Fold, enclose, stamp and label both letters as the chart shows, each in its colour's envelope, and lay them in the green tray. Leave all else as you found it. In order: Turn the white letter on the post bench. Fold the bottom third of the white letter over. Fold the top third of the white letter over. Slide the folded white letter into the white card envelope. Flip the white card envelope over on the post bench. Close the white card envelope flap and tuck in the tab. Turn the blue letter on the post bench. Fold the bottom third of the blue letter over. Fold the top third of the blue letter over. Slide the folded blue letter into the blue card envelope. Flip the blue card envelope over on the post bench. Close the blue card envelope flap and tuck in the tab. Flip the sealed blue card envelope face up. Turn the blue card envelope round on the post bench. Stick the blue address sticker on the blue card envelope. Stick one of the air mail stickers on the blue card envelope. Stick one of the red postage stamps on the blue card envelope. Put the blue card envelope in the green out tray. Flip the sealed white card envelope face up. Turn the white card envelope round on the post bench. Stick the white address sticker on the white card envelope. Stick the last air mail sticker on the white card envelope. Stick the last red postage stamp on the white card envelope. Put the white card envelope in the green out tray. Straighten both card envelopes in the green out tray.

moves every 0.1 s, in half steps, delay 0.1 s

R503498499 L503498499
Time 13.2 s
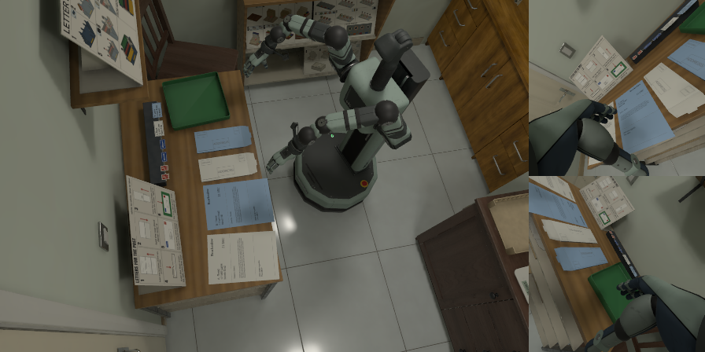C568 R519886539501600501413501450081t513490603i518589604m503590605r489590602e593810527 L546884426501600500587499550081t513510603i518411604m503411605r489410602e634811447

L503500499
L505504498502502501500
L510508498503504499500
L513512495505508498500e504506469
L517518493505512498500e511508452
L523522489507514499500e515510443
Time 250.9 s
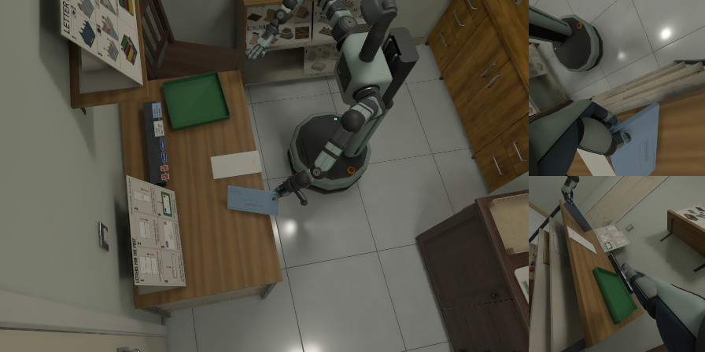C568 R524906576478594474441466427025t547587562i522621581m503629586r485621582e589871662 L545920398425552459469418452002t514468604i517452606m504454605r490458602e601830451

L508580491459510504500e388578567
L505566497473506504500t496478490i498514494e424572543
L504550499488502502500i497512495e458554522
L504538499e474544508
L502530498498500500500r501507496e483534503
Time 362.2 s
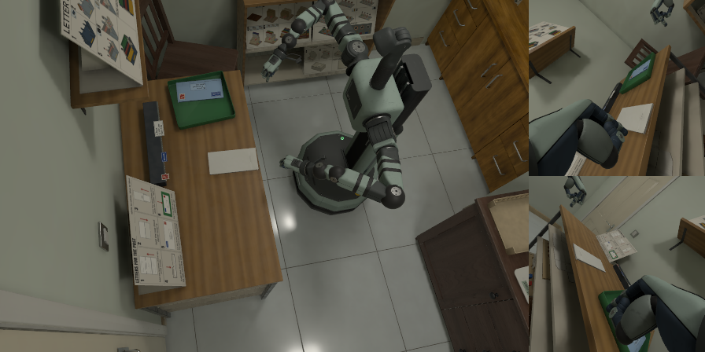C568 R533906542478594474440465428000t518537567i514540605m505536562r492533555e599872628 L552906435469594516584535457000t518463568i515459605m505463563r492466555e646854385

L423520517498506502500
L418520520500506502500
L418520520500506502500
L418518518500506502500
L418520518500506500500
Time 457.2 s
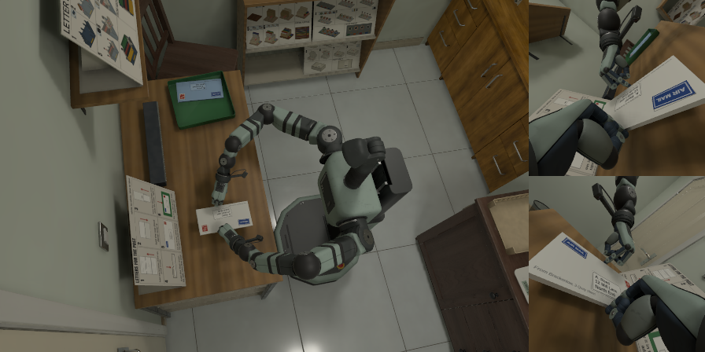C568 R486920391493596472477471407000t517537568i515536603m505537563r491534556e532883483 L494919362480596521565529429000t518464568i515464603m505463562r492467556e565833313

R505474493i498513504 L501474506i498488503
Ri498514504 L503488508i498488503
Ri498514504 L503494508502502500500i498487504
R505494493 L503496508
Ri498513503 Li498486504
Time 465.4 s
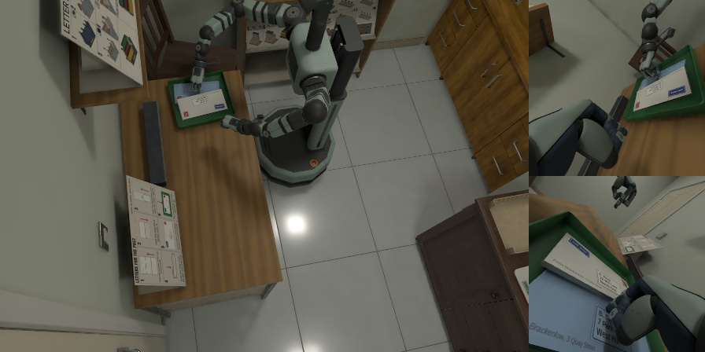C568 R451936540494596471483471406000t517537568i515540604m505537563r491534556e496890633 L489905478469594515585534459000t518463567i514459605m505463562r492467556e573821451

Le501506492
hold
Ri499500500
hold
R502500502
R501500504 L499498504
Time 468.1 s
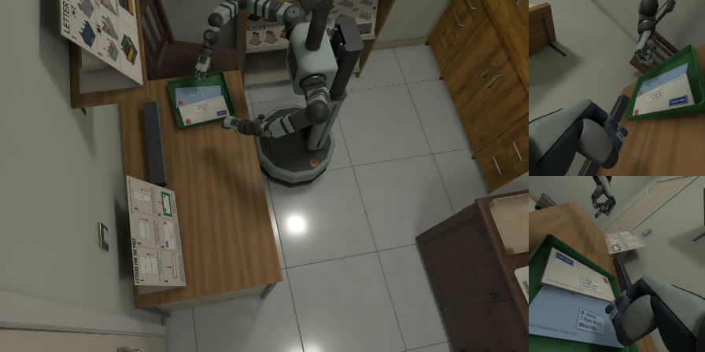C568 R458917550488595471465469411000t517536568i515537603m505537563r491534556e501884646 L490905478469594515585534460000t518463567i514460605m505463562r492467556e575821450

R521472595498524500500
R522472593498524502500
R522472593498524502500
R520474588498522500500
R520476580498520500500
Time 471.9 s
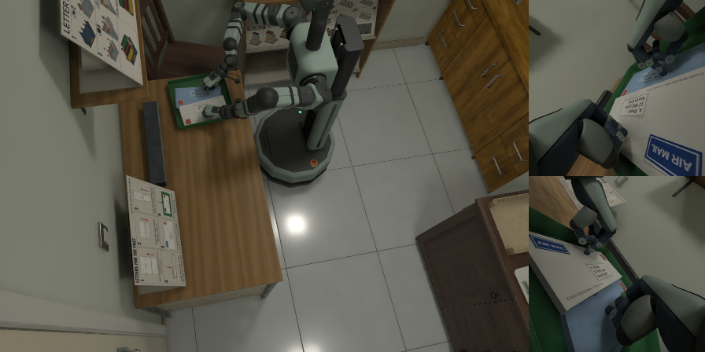C568 R462936538473594479425465444000t517536568i515536603m505537563r491534556e498897633 L465934507466594508591535479000t518463567i514460605m505463562r492467556e528837472

Ri499503501
hold
R500512502i499504501
R498510510
R495510517i499505502
R492508525
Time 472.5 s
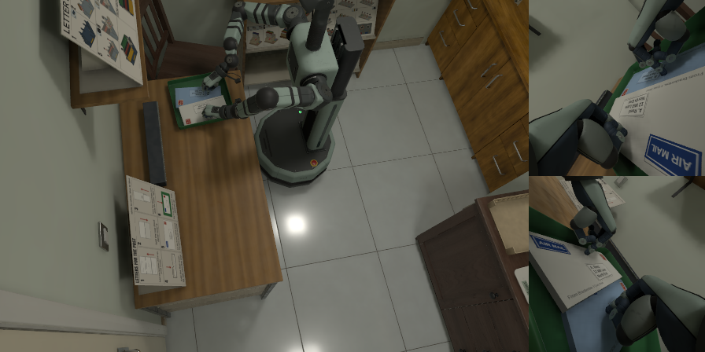C568 R461936539473594478425465444000t517536568i515538604m505537563r491534556e499897635 L465934507466594508591535479000t518463567i514460605m505463562r492467556e528837472

R493508529i499505501
R494508527i499505501
R495506521
R498506514
hold
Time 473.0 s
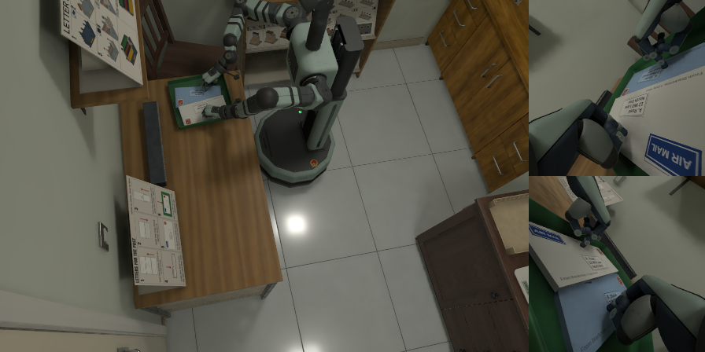C568 R460936544473594479425465444000t517537568i514542605m505537563r491534556e500895640 L465934507466594508591535479000t518463567i514459605m505463562r492467556e528837472

hold
R499508504 L502504498
R499510504 L502500498
R498512510i499502500
R496512514 Li500502499
R495510517
R497510520
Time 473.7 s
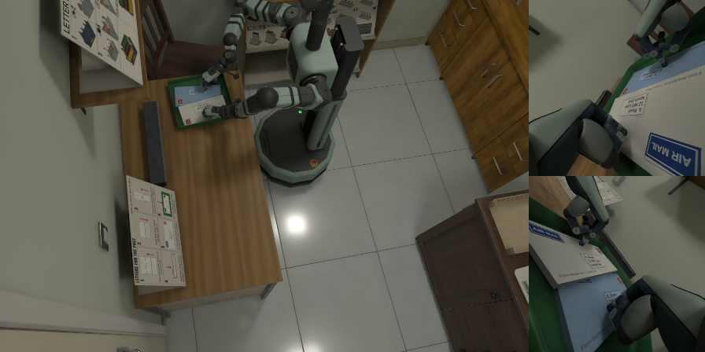C568 R459936545473594478425465444000t517537568i514542605m505537563r491534556e501895641 L465934507467594508592534478000t518463567i514460605m505463562r492467556e529837472

R497510520i500501500 Li500499500
R497510518
Li500498501
Ri500500499 Li500501500
R501510504 Li500498500
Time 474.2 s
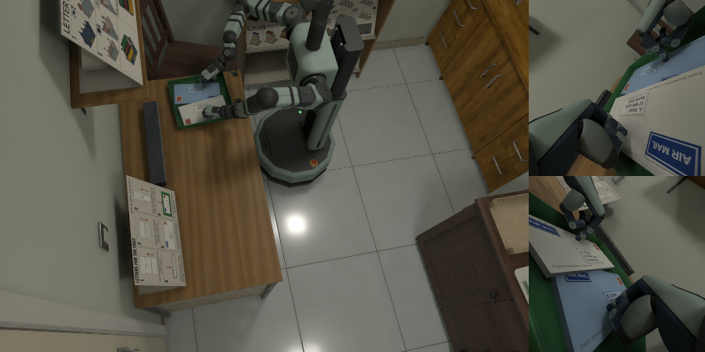C568 R459936548473594478425465444000t517537568i514542605m505537563r491534556e502894643 L465934507467594508592534478000t518463567i514459605m505463562r492467556e529837472

Li500502499
Ri500499499 Li500500499
Li500503499
R501512508 Li500498500
R501512516i500500499e509508509 Li500501500
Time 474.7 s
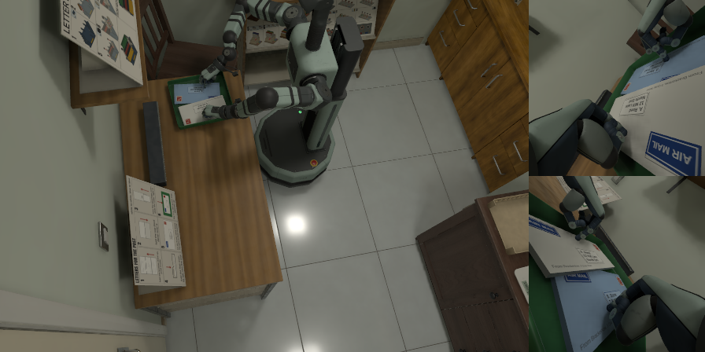C568 R458936548472594478425465444000t517537568i514541605m505537563r491534556e502894644 L465934507467594508592534478000t518463567i515460604m505463562r492467556e529837472

R502512523
R500512524i500501500 Li500499501
R500512526 Li500501500
R500512526 Li500502499
R500512524i499501500 Li500502499
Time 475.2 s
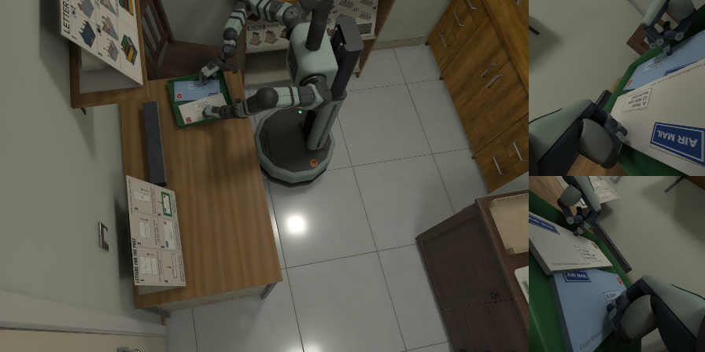C568 R458936553472594478425465444000t517537568i514542605m505537563r491534556e505894648 L465934507467594508592534478000t518463567i515460604m505463562r492467556e529837472

R501512520i499502500 Li500502500
R501512518
hold
R501502506 L502490500i500499501
R501488506 L502474500t499500500
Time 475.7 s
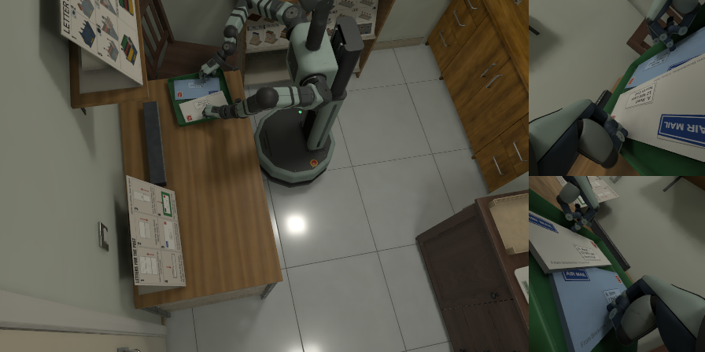C568 R458936556473594479425465444000t517537568i514542605m505537563r491534556e507893650 L465933507467594507592534478000t518463567i515461604m505463562r492467556e529836472

R501470504 L502458500
R504452501i500501500 L504448499
R506444503e492478501 L514444486500502500500
R506442511500498500500 L530446466500506500500
R510444528500492500500i500501501 L545452446500510500500
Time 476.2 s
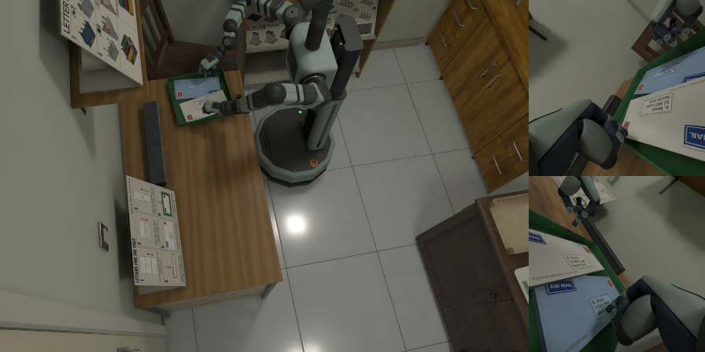C568 R458925558473594479425466443000t517537568i515539604m505537563r491534556e505886651 L468921503467594508591534476000t517463567i515461604m505463562r492467556e539826469

R516448551500486500500 L555458436500514500500
R521452570502482500500 L559460433500514500500
R522452578500482500500 L561460433500514500500
R520454574500482500500 L559462435500514500500
R517458568500482500500 L555466438500514498500
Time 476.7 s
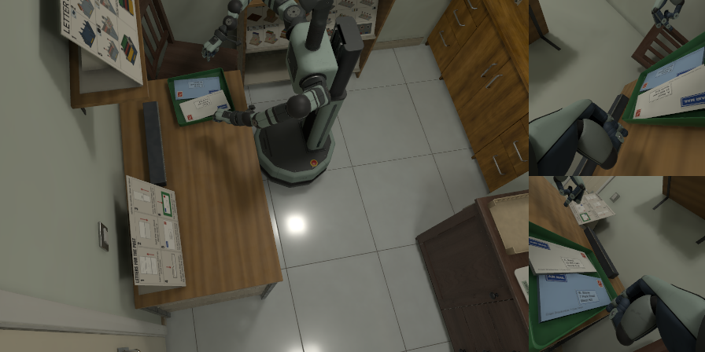C568 R462913574476594476433466434000t517537568i515540605m505537563r491534556e517879663 L481910488468594512588534466000t517463567i515461604m505463562r492467556e558822456

R513468555500486500500 L545472448500512498500
R510476540500490500500 L530480462500508500500
R506486523 L518488479500504500500
R502494511 L508496491
hold
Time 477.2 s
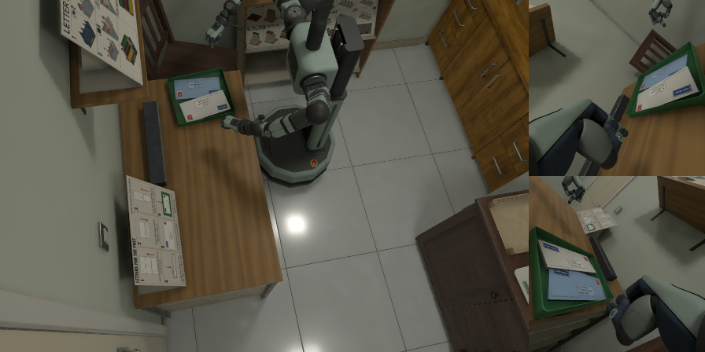C568 R465906585478594473440466428000t517537568i515541605m505537563r491534556e529874672 L490905478469594515585534459000t517463567i515461604m505463562r492467556e575821450

R500500500
hold
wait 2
L504500499
hold
hold
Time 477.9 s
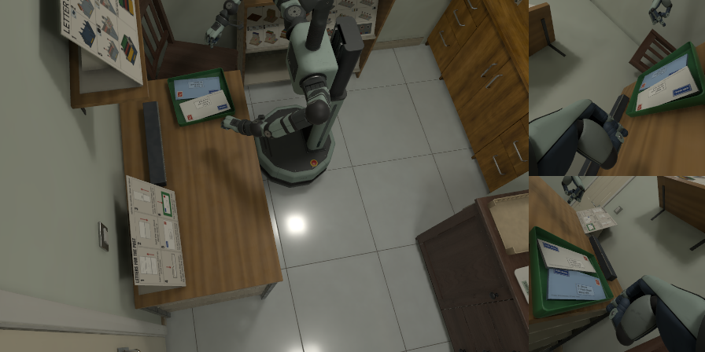C568 R465906585479594474440466428000t517537568i515541605m505537563r491534556e529874672 L490905477469594514585534459000t517463567i515461604m505463562r492467556e575821450

hold
R505506485
R507514467
R511524447500498500500e461518478
R511532433e450526470
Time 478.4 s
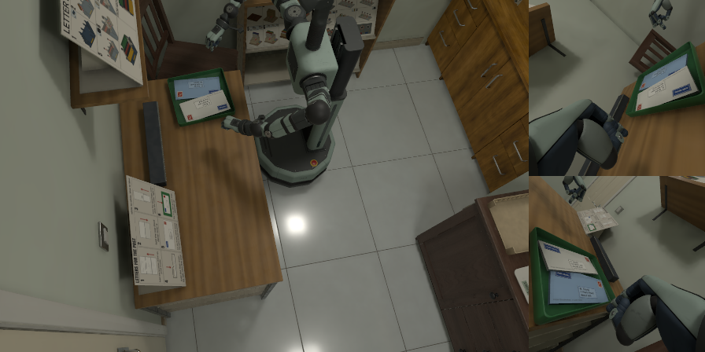C568 R466908580479594474440466428000t517537568i515541605m505537563r491534556e527875670 L490905477469594515585534460000t517463567i515461604m505463562r492467556e575821450

R512536423500498500500e442528458
R515536417e439530450
R516538415
R515538419
R514540423500498500500 L502498500
